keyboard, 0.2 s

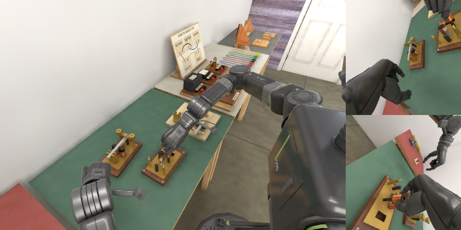R -14 610 462, -37 92 12, -53 -10 -84, 12, tips 16 27 124, 15 64 125, 7 45 62, -10 42 56, -22 41 51. L -225 551 283, -32 94 9, 15 14 -98, 25, tips 15 -19 124, 15 -74 125, 6 -44 75, -10 -40 66, -21 -39 60. Base. Camera 713, 0 66 75, 100 0 0

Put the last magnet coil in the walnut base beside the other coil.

R> s1 x12
